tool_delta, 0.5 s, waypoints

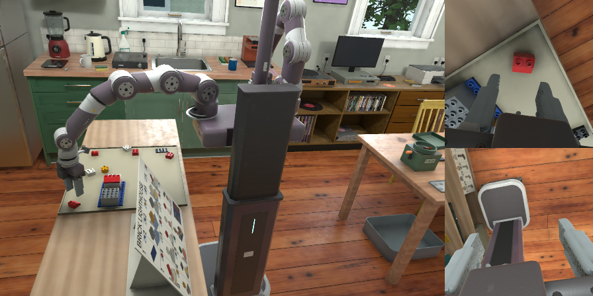R 237 563 1557, 0 100 0, 96 0 28, 94. L -502 786 973, 0 100 0, -87 0 49, 47. Base. Camera 866, 4 50 87, 100 -8 0

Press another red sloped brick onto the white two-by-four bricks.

R500500500500500500500 L510502524500501491500 B500500500
